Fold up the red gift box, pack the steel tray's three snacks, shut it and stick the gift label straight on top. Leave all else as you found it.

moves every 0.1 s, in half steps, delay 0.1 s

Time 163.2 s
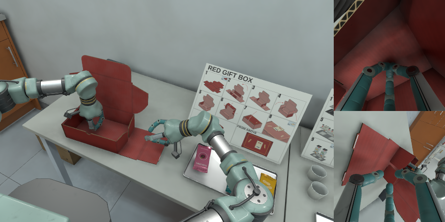C542 R498667396423558526444419517030t500477647i520511646m480512646e559630312 L433682419501600501411500545000t500507646i505498646m495498646e366624395

R550540493
R522526495
hold
hold
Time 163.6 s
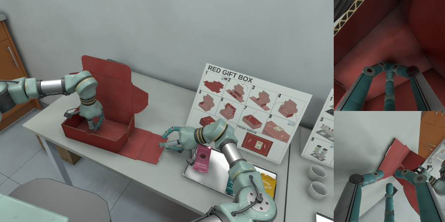C542 R510674394423559526444419519030t500476647i520511646m480512646e560633309 L433682419501600501411500545000t500507646i505498646m495498646e366624395

hold
R498498501
hold
R498504501
R494512502
R494518502
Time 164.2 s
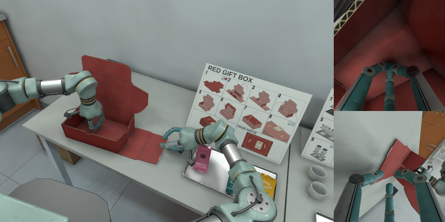C542 R510675394423559526444419519030t500477647i520511646m480512646e560633309 L433682419501600501411500545000t500507646i505498646m495498646e366624395

R492520502
R490518503
R483510507
R477502507
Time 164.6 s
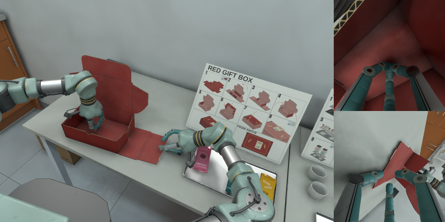C542 R509678394423559526444419519030t500476647i520511646m480512646e560635310 L433682419501600501411500545000t500507646i505498646m495498646e366624395

R475500508
R479496506
R481490506
R485486505502500508500t500502500
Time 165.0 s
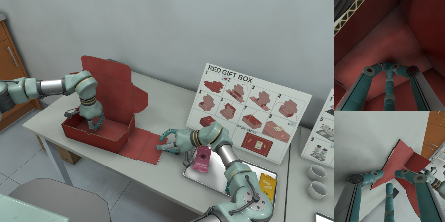C542 R507678395424559526444420519031t500476646i520511646m480512646e559635311 L433682419501600501411500545000t500507646i505499646m495499646e366624395

R489484504506500519500
R492484502509498529500t500507499
R492482502512498532500
R489480504511498528500t500509498
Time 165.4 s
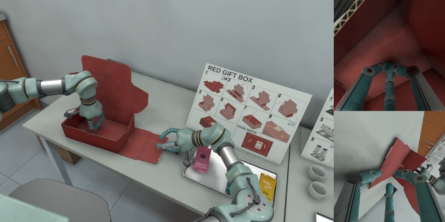C542 R507676395420553528450415518034t500472648i520511646m480512646e560637310 L433682419501600501411500545000t500507646i505499646m495499646e366624395

R483476505t500509498
R477472507t500507499
R475470508
R475472508501500502500t500499501
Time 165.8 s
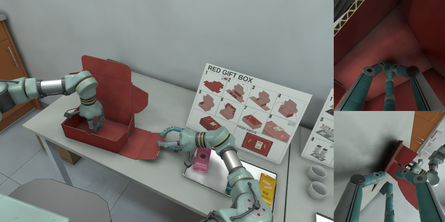C542 R507672396414542529460409514027t500482645i520511646m480512646e560640309 L433682419501600501411500545000t500507646i505498646m495498646e366624395

R479476506499500498500t500496502
R477478507495500489500t500494503
R471478509490498476500t500493503
R462478512486498462500t500493503
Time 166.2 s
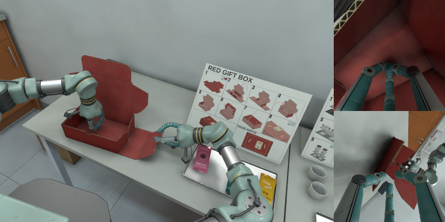C542 R504667396415544529458410515026t500483645i520511646m480512646e560637310 L433682419501600501411500545000t500507646i505498646m495498646e366624395

R454480514483500451500t500493502
R446490516481500445500t500492503
R439502519479500439500
R439514519480500443500t500491503e439414580
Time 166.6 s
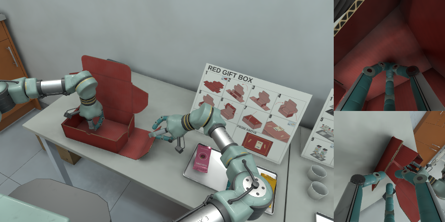C542 R498664398431568523435427522027t500481645i520511646m480512646e556624317 L433682419501600501411500545000t500507646i505498646m495498646e366624395

R441520518481500451500t500488505e434430577
R454520514484500463500t500484506
R468498512492500473500t500493502
R490482503498500488500 L494530494
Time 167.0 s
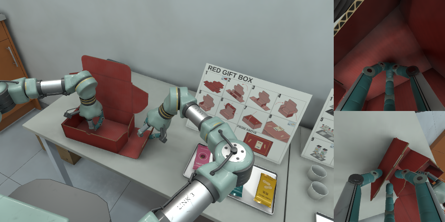C542 R489667401456589514416454529034t500471649i520511646m480512646e546611330 L433682420501600501411500545000t500507646i505498646m495498646e366624395

R513470494504500505500t500502500
R538472486505500517500t500505499
R553484482507500523500t500506499
R561496479507500523500t500507498
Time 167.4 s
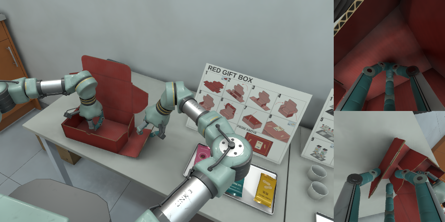C542 R491663401457589515416454529035t500470649i520511646m480512646e546608329 L433682419501600501411500545000t500507646i505498646m495498646e366624395

R564502478506500521500t500506498
R551502482505500515500t500505498
R528502489503500510500t500502499
R508500498
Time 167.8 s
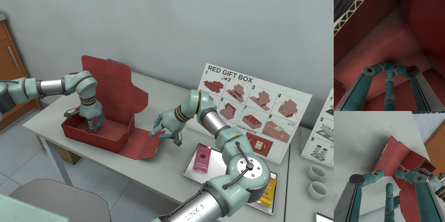C542 R502663397445582518423443526030t500477647i520511646m480512646e554614319 L433682419501600501411500545000t500507646i505498646m495498646e366624395

hold
Rt500499500
hold
R506506498502500506500
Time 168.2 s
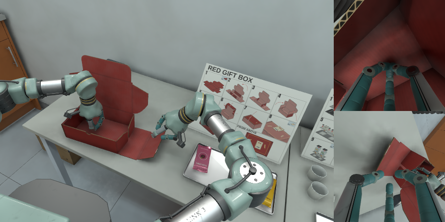C542 R503663397444581519424441526030t500477646i520511646m480512646e555615318 L433682419501600501411500545000t500507646i505498646m495498646e366624395

R517520493506500519500
R530532489509500529500
R536536487513500534500
R521534494510500526500
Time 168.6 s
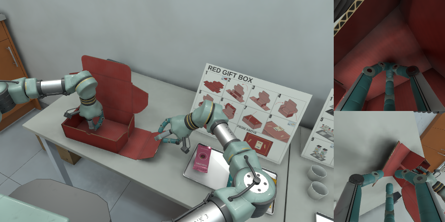C542 R506666395435573521431431524030t500477646i520511646m480512646e557621315 L433682419501600501411500545000t500507646i505498646m495498646e366624395

R492530502505500511500
R464524513499500498500
R451524517497500490500
R443514518492500480500t500505500i496498500m504498500
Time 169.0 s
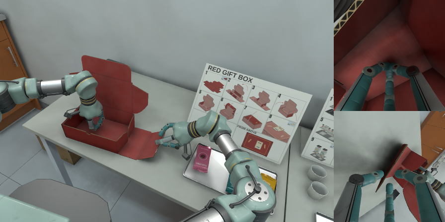C542 R505672396430567523436426521030t500477646i520511646m480512646e559627313 L433682419501600501411500545000t500507646i505498646m495498646e366624395

R434492523487500464500
R424470525482500449500t500505500m504497500
R420464527482500441500t500499500i496498500m504497500
R436470522483500445500t500499500i496498500m504497500
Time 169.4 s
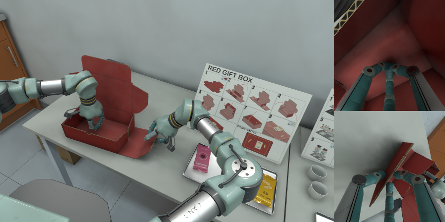C542 R493671400448583517421445527022t500481647i516509646m484509646e552619323 L433682419501600501411500545000t500507646i505498646m495498646e366624395

R460484514487500458500i496498500m504498500
R483496507491502471500i496498500m504498500
R494500502494502481500i496498500m504498500
R498500501494500487500i496498500m504497500
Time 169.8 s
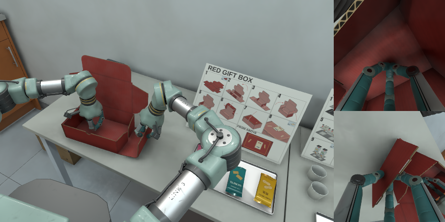C542 R487669402471595510410469531017t500478647i512507646m489507647e540606335 L433682419501600501411500545000t500507646i505498646m495498646e366624395

R500498500496500493500i496498500m504497500
R498502501i496497500m504497500
R498510501499500498500i496497500m505498500
R496514501i496497500m504498500
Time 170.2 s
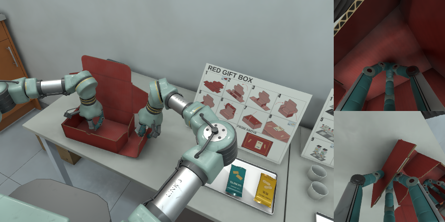C542 R488669402475597508409474531010t500478647i508504647m493504647e537603337 L433682419501600501411500545000t500507646i505498646m495498646e366624395

R494512502499500496500t500506498i495497497m505497497
R489498504498500494500t500516493i483491487m517491487
R483478505498500492500t500526485i472485474m529485473
R475460508496500489500t500529482i466483466m534483465
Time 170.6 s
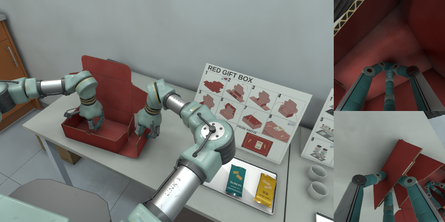C542 R487670402478597508408477532002t500484645i506500645m495499645e536604338 L433682419501600501411500545000t500507646i505498646m495498646e366624395

R468452510495500485500t500526483
R460450512492498481500
R452448515492498481500
R443450520492500480500
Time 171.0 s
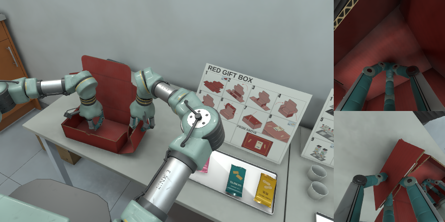C542 R482662404488599504406487532000t500486644i505499644m496499645e528596342 L433682419501600501411500545000t500507646i505498646m495498646e366624395

R434452523494500479500
R428460524495500483500
R428468524
R438480521
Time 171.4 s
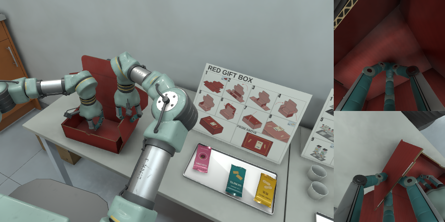C542 R470654408500600500405500532000t500486644i505499644m496499645e511589348 L433682420501600501411500545000t500507646i505498646m495498646e366624395

R450486515
R477484507501500502500t500523486i470486472m531486471
R505476496504500505500t500514494i484494487m516494487
R534472487505500511500t500502501i502505499m497505499
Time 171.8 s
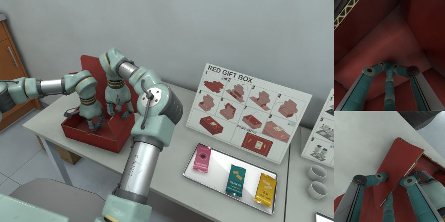C542 R464653410500600499405500532000t500486644i505499644m496499645e501589351 L433682419501600501411500545000t500507646i505498646m495499646e366624395

R556474478507500517500t500498502i509509502m490509502
R562466477506500519500t500497502
R551456482505500515500i507504502m493505502
R546452467505498517500t500492501i509505501m491505501
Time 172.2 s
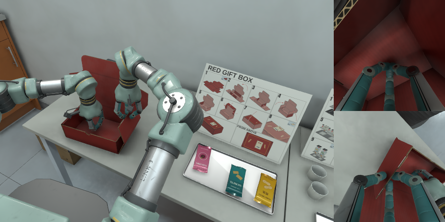C542 R473648407490599504406490532015t500483647i513507646m487507646e514588346 L432682419501600501411500545000t500507646i505498646m495498646e366624395

R558466430508498525500t500489500i511506500m489506500e611498420
R579486398512498538500i509505500
R596496385518498553500m495503500
R604514397521498561500
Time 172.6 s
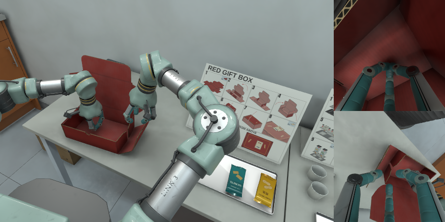C542 R484642394473596510409471530038t500473647i523513646m477513647e533587332 L432682419501600501411500545000t500507646i505498646m495498646e366624395

R611536418522498564500
R588566448521496562500
R547596477520496557500
R509600495515498541500
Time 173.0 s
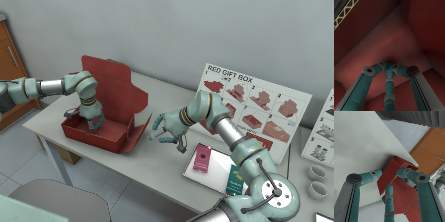C542 R501649380437575521428434521040t500472647i524514646m476514647e560609304 L432682419501600501411500545000t500507646i505498646m495498646e366624395

R490584503
R490550503
R494524502
hold
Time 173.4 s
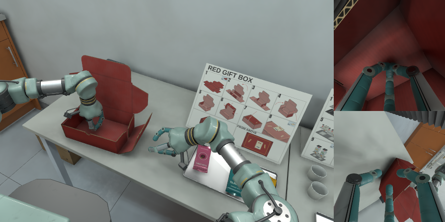C542 R501663381428564524438424517040t500472647i524514646m476514647e564623299 L432682419501600501411500545000t500507646i505498646m495498646e366624395

hold
hold
R470510503503498503500
R441520506506498505500e494512521
R423528507506496506500e490514530
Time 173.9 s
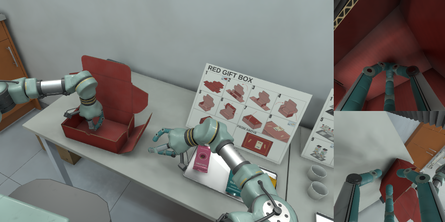C542 R500664381427564525438423517040t500472647i524514646m476514647e564624300 L432682419501600501411500545000t500507646i505498646m495498646e366624395

R421524508506496506500
R424506513512496511500
R431486519519496515500
R434478524524494518500
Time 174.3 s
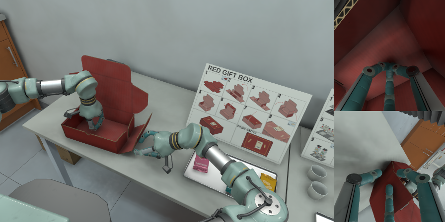C542 R485668382424559525441420511040t500472647i524514646m476514647e562627305 L432682419501600501411500545000t500507646i505498646m495498646e366624395

R434482524526494515500
R429486522525494507500
R428490518525494499500m499501500
R441496514526494488500
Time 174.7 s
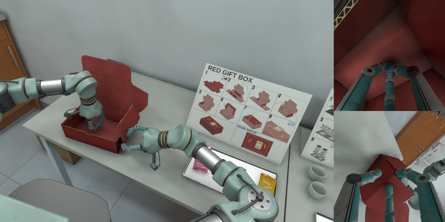C542 R473665387418548531449414496040t500472647i524514646m476513647e560631310 L432682419501600501411500545000t500507646i505498646m495498646e366624395

R462504512527494479500
R476506510527494473500
R480510508527492471500
R482510510522494468500
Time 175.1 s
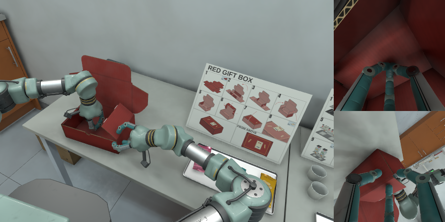C542 R466665389422551536441422480040t500472647i524514646m476513646e557628315 L432682419501600501411500545000t500507646i505498646m495498646e366624395

R486512509517494466500m500502501
R490510507514496464500
R489510505512494463500m501500501
R487512504505494455500m501499501e455422545
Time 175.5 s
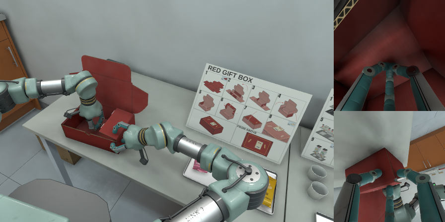C542 R463666390431560541428439468042t500472647i524514646m475516647e554618320 L432682419501600501411500545000t500507646i505498646m495498646e366624395

R487516504497496444500m502498500
R487522504491502444500m503497500
R489528504488506447500m504497499
R488538502483512446500m504497499
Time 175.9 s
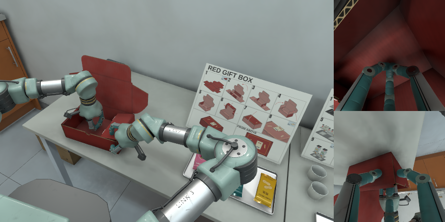C542 R462669391451577540414464465042t500472647i524514646m473516647e545604328 L432682419501600501411500545000t500507646i505498646m495498646e366624395

R488542502481516445500i497498500m503498499e387436575
R491532499485514457500i496498500m502499499e403450557
R499518496489510472500i496498500m501499500
R504508492493506483500i496498500
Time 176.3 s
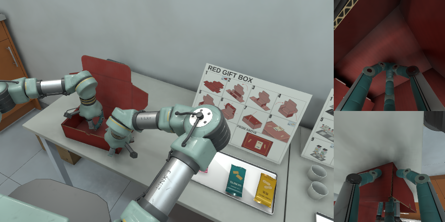C542 R461676391481592535404490474040t500471647i522513646m475515647e527592340 L432682419501600501411500545000t500507646i505498646m495498646e366624395

R503506491494504487500i496498500
R503506491496504487500i496498500
R501506491496504487500i496498500m502500499
R503506491496504487500i496498500
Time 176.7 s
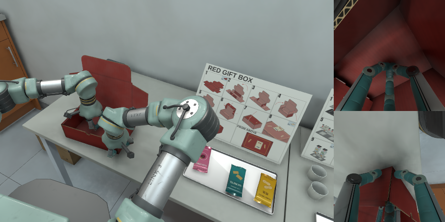C542 R461678389491594532403498477037t500471647i518510647m473515647e522589342 L432682419501600501411500545000t500507646i505498646m495498646e366624395

R502506493496504489500i496497500
R503504495i496497500m502499499
R501502497497502497500i496497500m502499499
R501502497497500499500i495498500m502500500
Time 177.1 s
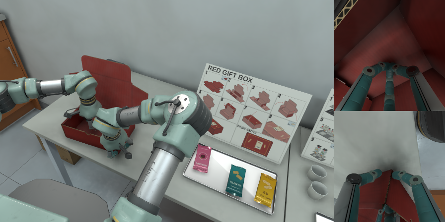C542 R462678388498595530402505480036t500472647i513508647m471516647e518587344 L432682419501600501411500545000t500507646i505498646m495498646e366624395

Rt500509497i491495495m512494496
Rt500520491i479488484m526486488
Rt500528485i469482471m539478477
Rt500523486i467481468m538478474
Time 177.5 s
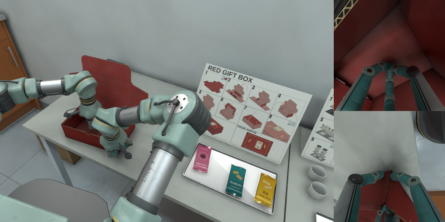C542 R462679388499596529402505479024t500481643i509505645m474515646e517587344 L432682419501600501411500545000t500507646i505498646m495498646e366624395

Rt500517490i469482470m530482479
Ri471482471m523486484
hold
Ri472481472m523487484
hold
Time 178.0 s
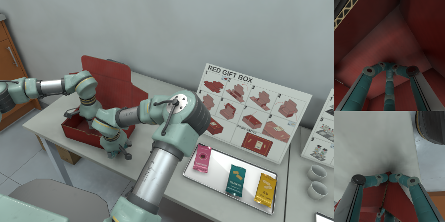C542 R462680387499596528402505479008t500488640i505504643m485509642e517588344 L432682420501600501411500545000t500507646i505498646m495498646e366624395

hold
R501494504 L526498482496500499500t500474481i467518468m533518468
R501496504i473480471 L553462469494502494500t500490492i484508486m516508486
R499498503 L579426459492506480500t500509499i506495498m494495498
R497500497t501514492i476482476m521490487 L581398463491508469500t500516501i515490501m485490501
Rt501509495i482485483m514494492 L578394468488510462500t500514502i514491502
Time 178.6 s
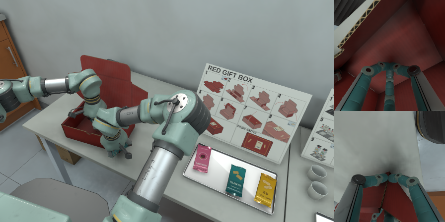C542 R462680388499596529402505480008t500488640i505503642m484508642e517588344 L438679417503600498411504546000t500508645i505498645m494498645e370622395

Rt501508496i484485484m514495493 L578396480488510460500
Rt501510495i482484483m515494492 L583404491489510457500
Rt501513493i479483479m519492489 L589418496490508459500
Rt501516490i476482475m522490486 L589456496491508463500
